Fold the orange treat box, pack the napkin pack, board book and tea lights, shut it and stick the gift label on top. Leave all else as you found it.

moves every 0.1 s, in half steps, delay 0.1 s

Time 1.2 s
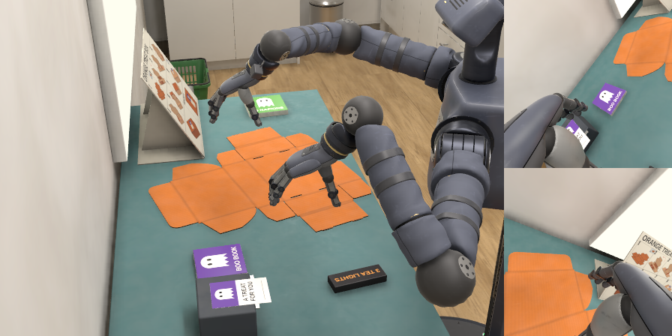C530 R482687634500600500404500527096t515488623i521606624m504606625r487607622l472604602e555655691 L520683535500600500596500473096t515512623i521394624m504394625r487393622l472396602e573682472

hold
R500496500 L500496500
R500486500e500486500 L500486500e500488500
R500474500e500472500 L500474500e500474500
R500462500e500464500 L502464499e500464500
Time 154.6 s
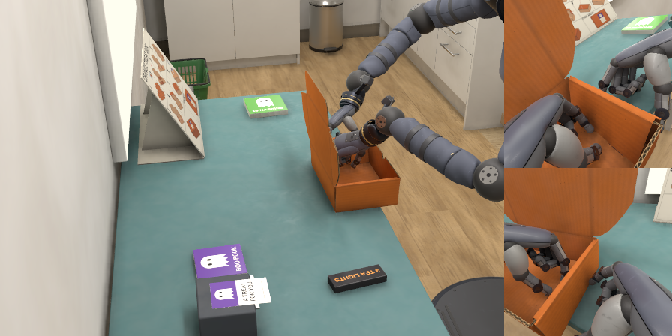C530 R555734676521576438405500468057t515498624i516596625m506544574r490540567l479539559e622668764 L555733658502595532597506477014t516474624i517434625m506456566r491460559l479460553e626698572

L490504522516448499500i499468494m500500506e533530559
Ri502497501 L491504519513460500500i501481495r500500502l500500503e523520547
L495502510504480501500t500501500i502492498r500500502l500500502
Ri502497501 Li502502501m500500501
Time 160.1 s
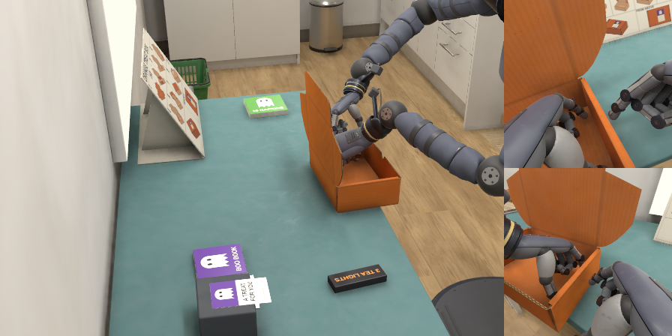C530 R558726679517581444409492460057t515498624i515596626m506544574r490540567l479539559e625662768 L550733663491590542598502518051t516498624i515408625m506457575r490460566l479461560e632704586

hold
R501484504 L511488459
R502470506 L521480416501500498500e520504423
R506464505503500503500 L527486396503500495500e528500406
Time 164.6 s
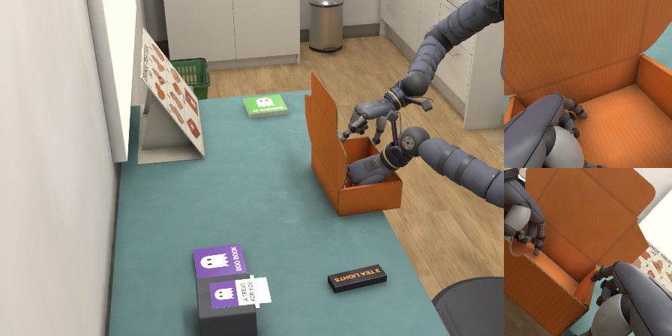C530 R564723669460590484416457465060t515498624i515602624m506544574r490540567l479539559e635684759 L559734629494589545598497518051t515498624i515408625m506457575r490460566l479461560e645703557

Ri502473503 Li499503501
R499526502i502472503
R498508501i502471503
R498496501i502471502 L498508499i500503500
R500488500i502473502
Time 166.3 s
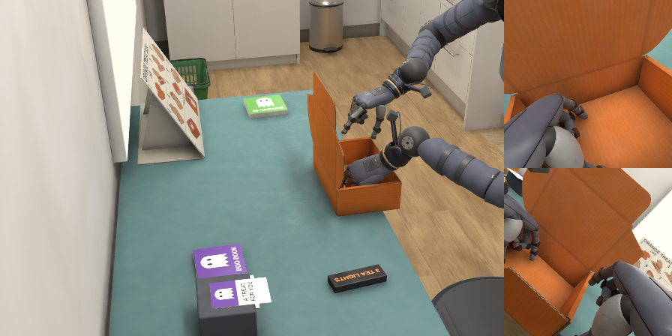C530 R564716669466593486414463465057t515497624i515595626m506544574r490540567l479539559e631681760 L559734629494589545598497518051t515498624i515408625m506457575r490460566l479461560e645703557

hold
Li499497500
hold
hold
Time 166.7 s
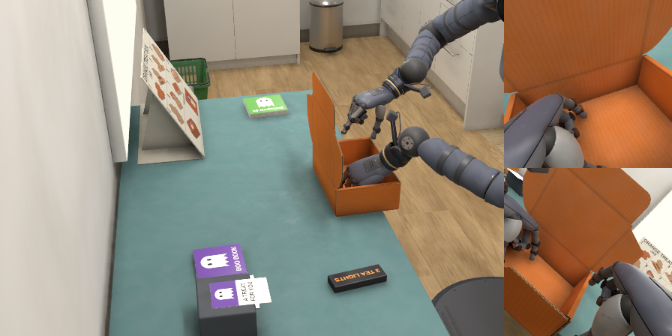C530 R564716669466593486414463465057t515497624i515595626m506544574r490540567l479539559e631681760 L559734629494589545598497518052t515498624i515407625m506457575r490460566l479461560e645703557

R489476526503506491500t500496500i500505499 L495508497497500503500
R476454553507512481500t500490499i500510498 L489510497492502507500
R472448565508512477500i500509498e474434531 L478508496493504504500i499499500
R470452568506512477500 L470508497i500502500
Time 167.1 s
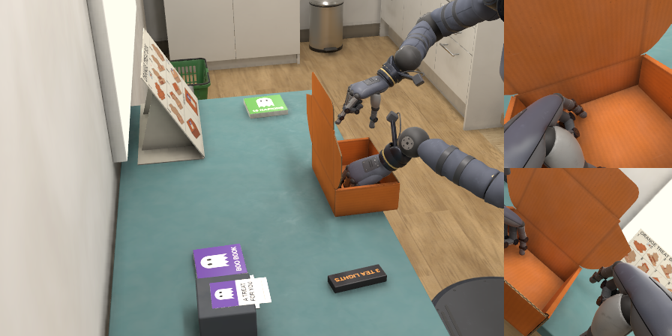C530 R561710677473596491409472469068t515490624i515603624m506544574r490540567l479539559e629676763 L557735629492590542599501517056t516502624i514405625m506457575r490460566l479461560e645703557

R465460571506510479500 L463508495500504500500t498495501i501503501
R461466572505508482500 L460508491500504500500i501502500
R459472573505508484500 L460508491498504501500t498494501
R459474573505508484500 L465508494t497493501
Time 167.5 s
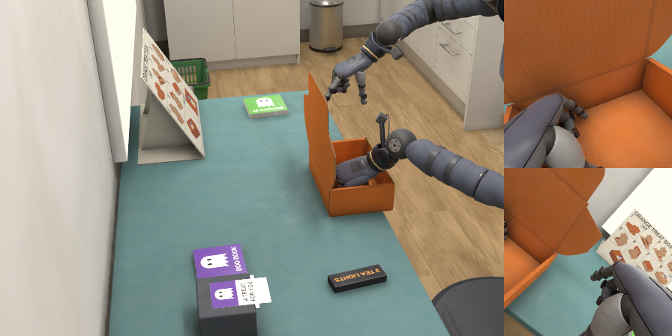C530 R555701693487599496404487475072t515487623i515606624m506544574r490540567l479539559e627663769 L549735628493590543599501514055t517503624i515409626m506457575r490460566l479461560e639701558

R462478566504506484500 L474508496500502500500t496492501i500499500
R467480556502504487500 L482506495t496491500
R477488541503504491500 L493498498
R486492523503504495500 L500484500496502501500t496497501i500494500
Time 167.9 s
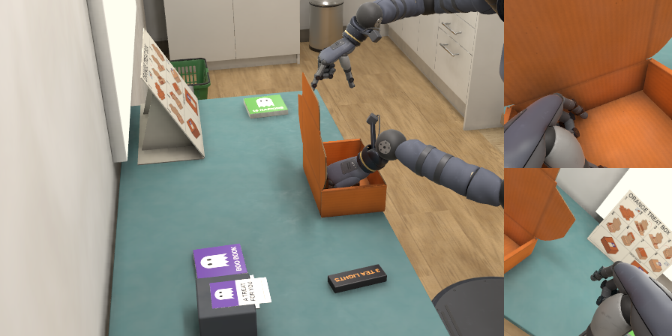C530 R548696707498600499402498479072t515487623i515606624m506544574r490540567l479539559e627656772 L545735627494590543599500512052t516499624i515408625m506457575r490460566l479461560e635699559

R492496509 L503450503484514501500t497511500i500487499
L505418503472526498500t501515498i500488498e446454481
L508404493468532499500t502512498e441442472
L511410480471536500500
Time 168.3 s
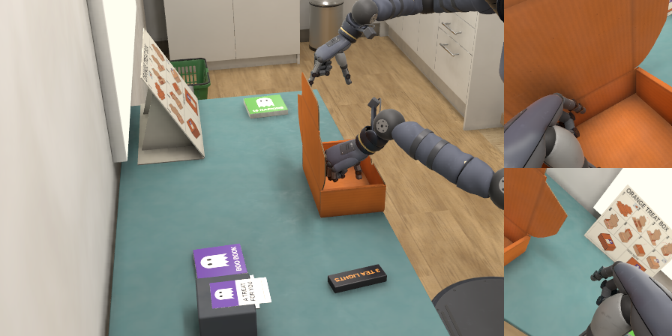C530 R546696709499600500402499480072t515487623i515606624m506544574r490540567l479539559e627655772 L546722627499595530600501499067t513508624i515395624m506457575r490460566l479461560e629694557

R502500499 L516422464475536501500
L520432448482530501500
L523446432486524502500
L526460421490518503500
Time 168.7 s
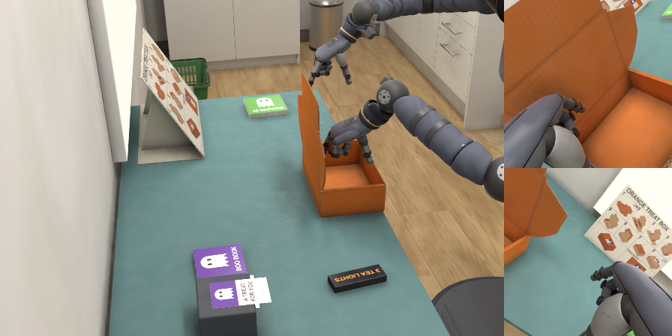C530 R546696709499600500402499480072t515487623i515606624m506544574r490540567l479539559e627655772 L550706617502599512597501475072t515512623i515394624m506457575r490460566l479461560e622683548

L527466418492516502500
L527466418494516502500
L527466417494516502500
L527468418492514502500
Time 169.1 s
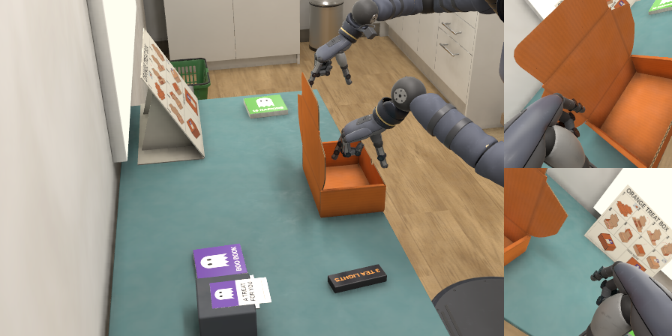C530 R546696709499600500402499480072t515487623i515606624m506544574r490540567l479539559e627655772 L555698599501600506593501463072t515512623i515394624m506457575r490460566l479461560e630676534

L524470428492512502500
L521474437494512502500
L514480456496508501500
L509488474498504499500
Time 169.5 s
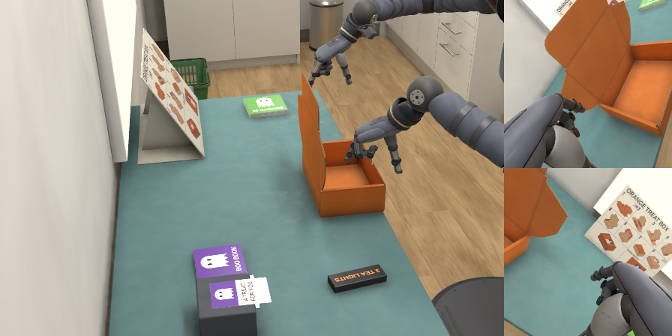C530 R546696709499600500402499480072t515487623i515606624m506544574r490540567l479539559e627655772 L560692583499600501589501454072t515512623i515394624m506457575r490460566l479461560e639668523

L503496489
hold
L500500500500502500500
hold
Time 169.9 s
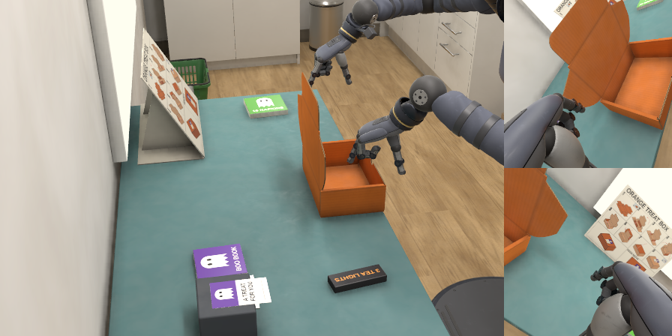C530 R546696709499600500402499480072t515487623i515606624m506544574r490540567l479539559e627655772 L561691581500600501588500453072t515512623i515394624m506457575r490460566l479461560e641666521

hold
hold
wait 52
L501500496500496500500
L501502475500478500500
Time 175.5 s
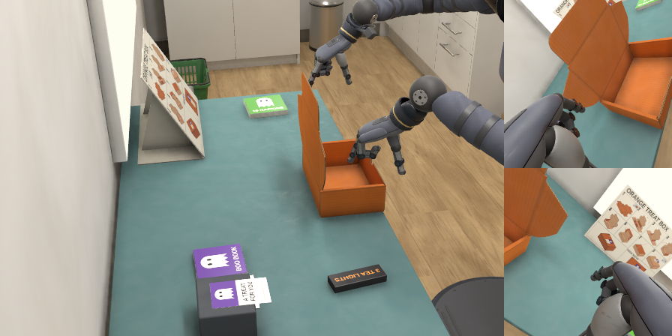C530 R546696709499600500402499480072t515487623i515606624m506544574r490540567l479539559e627655772 L561691581500600501588500453072t515512623i515394624m506457575r490460566l479461560e641666521

R502500499 L500504452498460501500
L501504441498452501500
L501502441500452500500
L500502446500456500500
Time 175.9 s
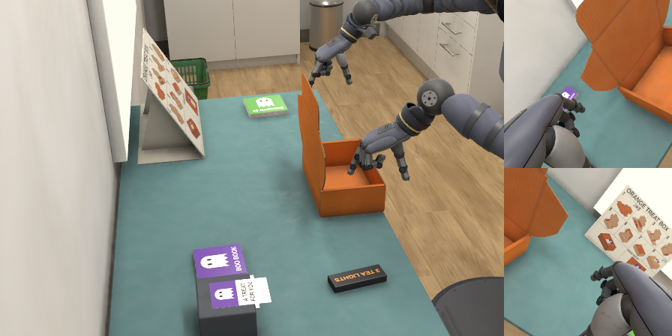C530 R547696709499600500402499480072t515487623i515606624m506544574r490540567l479539559e627655772 L561691571500600500598500481072t515512623i515394624m506457575r490460566l479461560e645665518

L499504454500462500500
L499502469498472501500
L501500481498484499500
L500500492499492498500
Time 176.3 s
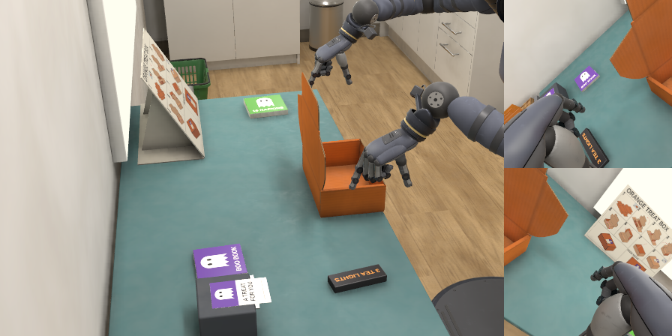C530 R547696709499600500402499480072t515487623i515606624m506544574r490540567l479539559e627655772 L561692562500600500600500506072t515512623i515394624m506457575r490460566l479461560e649664517

L499500498500498500500
Le501490496
hold
hold
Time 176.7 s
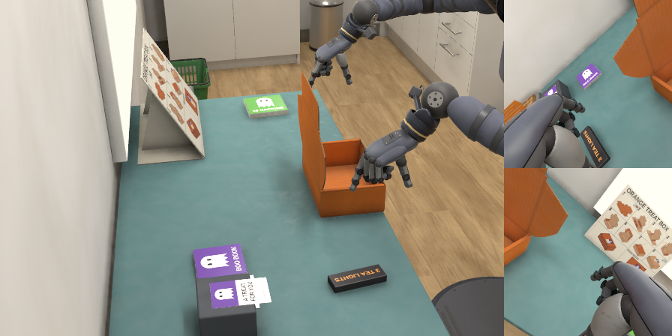C530 R547696709499600500402499480072t515487623i515606624m506544574r490540567l479539559e627655772 L561692561500600500600500508072t515512623i515394624m506457575r490460566l479461560e649663516

hold
Lt500501500i500499500
Lt501507497i501492496m499495511r499500506l500500501
Lt501515492i504483490m498475533r498492527l500500515
Lt501519487i505480486m498436537r496456547l497479540
Lt500516487i504483487m499423519r496421534l492437538
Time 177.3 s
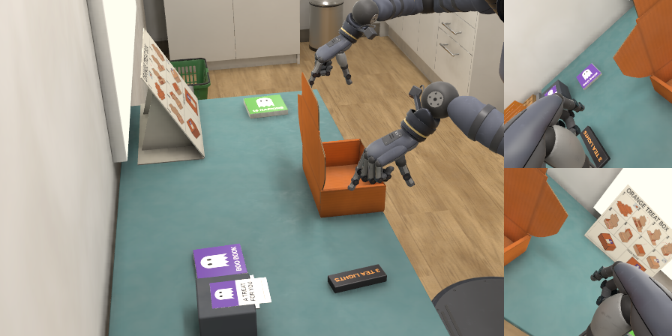C530 R547696709499600500402499480072t515487623i515606624m506544574r490540567l479539559e627655772 L561692561500600500600500508086t515520620i517388621m505450591r490460577l479462564e649663516

Lt499510491i503490490m500445500r498426510l490417506
Lt497504496i501496495r502454490l494442486
Lt500502498m500490496r502481491l500478485
Lr501492495l501494494
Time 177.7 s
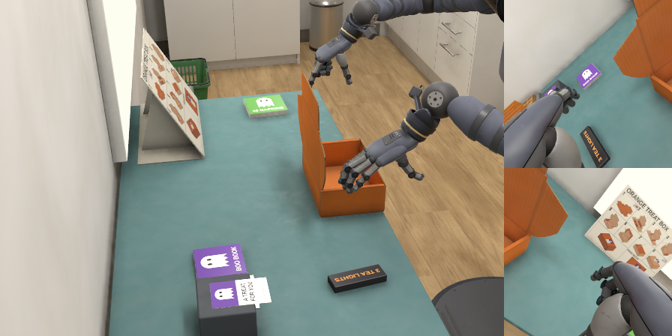C530 R547696709499600500402499480072t515487623i515606624m506544574r490540567l479539559e627655772 L561692561500600500600500508096t515536607i521370607m504375611r486377609l469382592e648663516

hold
Rt500498499i500504498m500501503 Ll499496495
Rt500490496i502512495m499508519r500501511l500499504
Rt500482490i504517490m498540539r498521539l499503525 Ll499497496
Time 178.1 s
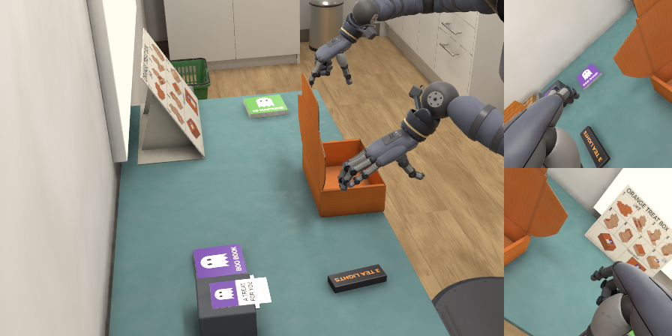C530 R547696709499600500402499480073t515487623i515606623m506544575r490540567l479539559e627655772 L561692561500600500600500508096t515537606i521371607m504370608r487369604l470378587e648663516

Rt500481488i505516489m498573532r497563545l495535544
Rt502486488i504513489m499571512r497583523l491576526
Rt501493492i502508492r500561500l489579496
Rm500519493l495548479
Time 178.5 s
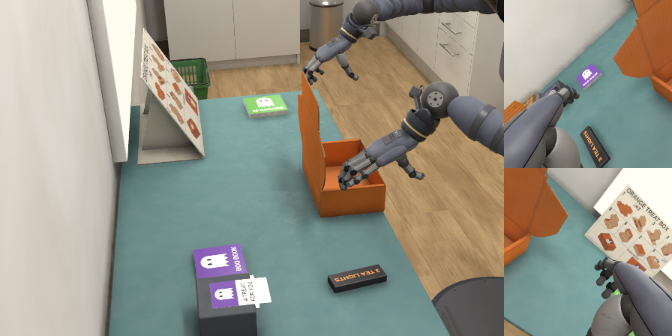C530 R547696709499600500402499480096t516466610i520626611m504611616r487598616l474576606e627655772 L561692561500600500600500508096t515537606i521371607m504370608r487369604l470377586e649663516

Rt498500499m500508496r501512494
Rt499500500l501504495
Rr500505497 B508500500
B522500500
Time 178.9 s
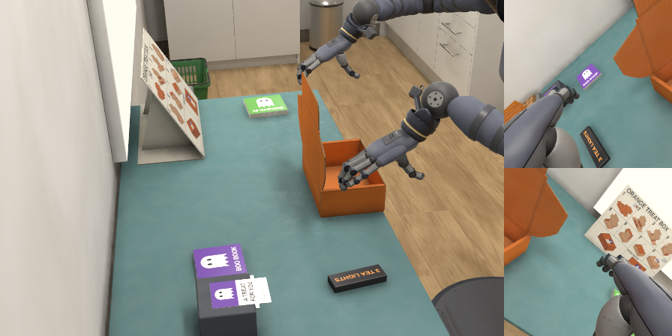C530 R547696709499600500402499480096t515464607i521630607m504630609r488629606l469624585e627655772 L561692561500600500600500508096t515537606i521371607m504370608r487369604l470377586e649663516

B537500500
B548500500
B553500500
B551500500
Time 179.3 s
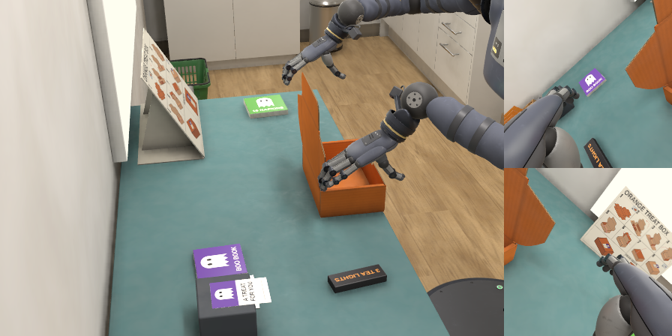C530 R533695708499600500402499480096t515464607i521630607m504630608r487631605l469625584e613655770 L547692560500600500600500507096t515537606i521371607m504370608r487369604l470377586e634663515

B542500500
R507496502500500500500 B530500500
B514500500
hold
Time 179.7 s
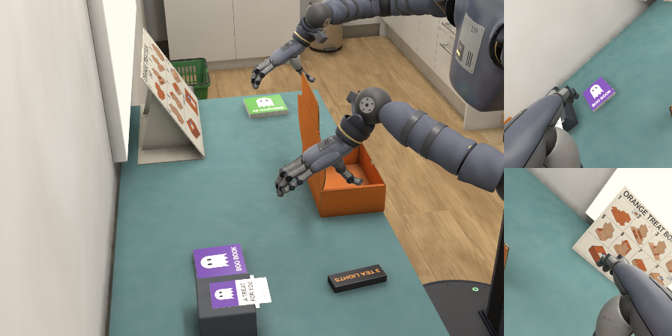C530 R513696706500600500402500480096t515464607i521630607m504630608r487631605l469625584e594655769 L527692558501600500600500507096t515537606i521371607m504370608r487369604l470377586e615663513

hold
R506496500
hold
hold
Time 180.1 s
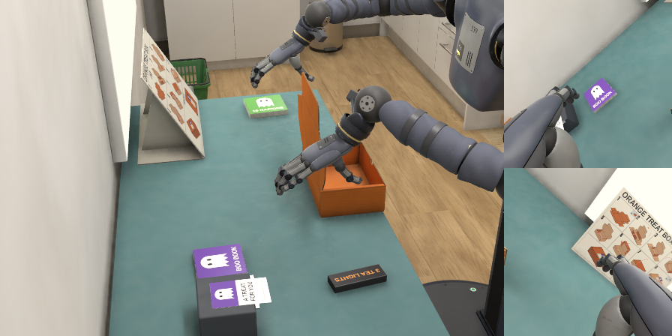C530 R514695706500600500402500480096t515464607i521630607m504630608r487631605l469625584e593655769 L528692558500600500600500507096t515537606i521371607m504370608r487369604l470377586e615663513

R489524533t500505505i500495505m500495505r500495505l502496505
R485542567
R483550582i500495504m500495504r500495504l501496504
R481552581t500502501i500498501m500499500r500497502
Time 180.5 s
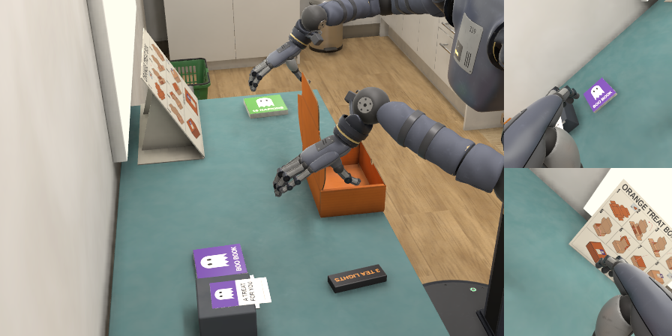C530 R511701713500600500402500480096t515467610i521626610m504627612r488627608l470622588e596654770 L527692558500600500600500507096t515537606i521371607m504370608r487369604l470377586e615663513

R478552580t500508504i500495503m500497501
R480550577t500502501i500500501m500499500
R482544570500502500500t500505503i500497502m500497502
R485538559t500497499i500501500m500500501l500501500
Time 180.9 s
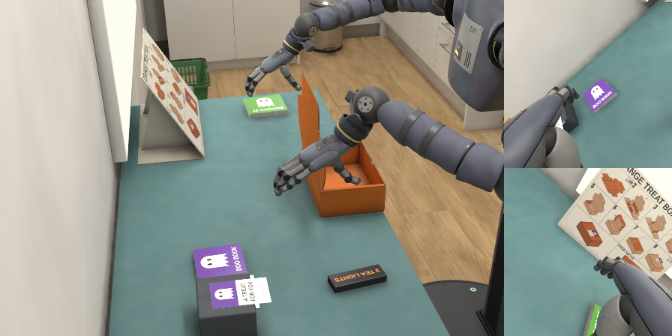C530 R507712730500600500402500480096t515473614i521622613m504623613r488624610l471620589e601653773 L527692558500600500600500507096t515537606i521371607m504370608r487369604l470377586e615663513

R490528543m500501500
R493518525i500501499
R497506511
hold
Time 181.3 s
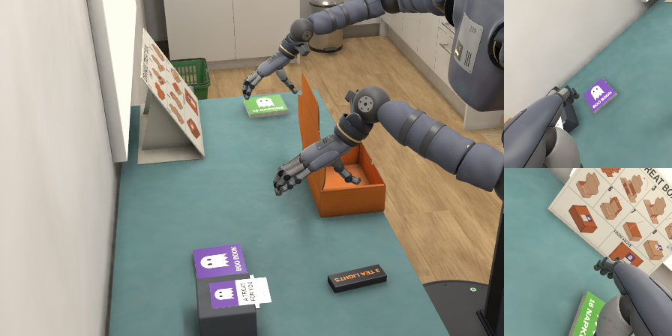C530 R504718740500600500402500481096t515470613i521623613m504624614r488624610l471621589e601654772 L527692558500600500600500507096t515537606i521371607m504370608r487369604l470377586e615663513

hold
hold
R494514521
R490526543
